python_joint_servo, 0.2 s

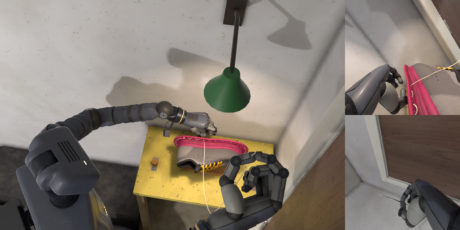R joints 126 48 -29 91 61 -75 131, 354 -299 1024, 47 72 50, 82 -56 4, 0, tips 16 39 106, 19 51 109, 6 43 69, -10 41 61, -21 39 56. L joints 34 35 -34 95 63 -36 -14, 635 111 209, 39 -39 -83, -65 53 -55, 5, tips 17 -32 106, 18 -62 108, 7 -43 74, -10 -41 66, -22 -39 60. Torso joints 768. Base. Camera 119 -448 1487, 28 47 -83, 87 -50 1
right.servo_j([2.202, 0.836, -0.502, 1.583, 1.066, -1.304, 2.282])
right.gripper.move(0.000)
right.move_thumb(0.016, 0.039, 0.106)
right.move_index(0.019, 0.051, 0.109)
right.move_middle(0.006, 0.043, 0.069)
right.move_ring(-0.010, 0.041, 0.061)
right.move_little(-0.021, 0.039, 0.056)
left.servo_j([0.591, 0.605, -0.598, 1.666, 1.100, -0.629, -0.240])
left.gripper.move(0.005)
left.move_thumb(0.017, -0.032, 0.106)
left.move_index(0.018, -0.062, 0.108)
left.move_middle(0.007, -0.043, 0.074)
left.move_ring(-0.010, -0.041, 0.066)
left.move_little(-0.022, -0.039, 0.060)
torso.move(0.768)
base.move(0.000, 0.000, 0.000)

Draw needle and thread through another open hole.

right.servo_j([2.128, 0.875, -0.493, 1.693, 1.135, -1.359, 2.267])
right.move_thumb(0.018, 0.044, 0.104)
right.move_index(0.020, 0.046, 0.106)
right.move_middle(0.006, 0.044, 0.069)
left.servo_j([0.591, 0.605, -0.598, 1.665, 1.101, -0.628, -0.241])
left.gripper.move(0.006)
left.move_middle(0.007, -0.044, 0.074)
left.move_little(-0.021, -0.039, 0.060)
